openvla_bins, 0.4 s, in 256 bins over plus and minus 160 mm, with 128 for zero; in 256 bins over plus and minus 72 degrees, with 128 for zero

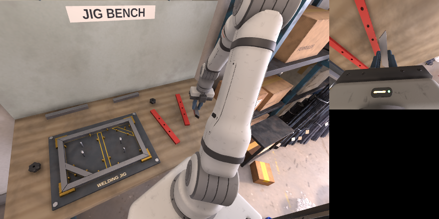R 169 -13 836, -11 68 73, 99 6 9, 20. Base. Camera 671, 12 -68 -73

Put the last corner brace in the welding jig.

84 136 114 125 148 149 0 128 128 128
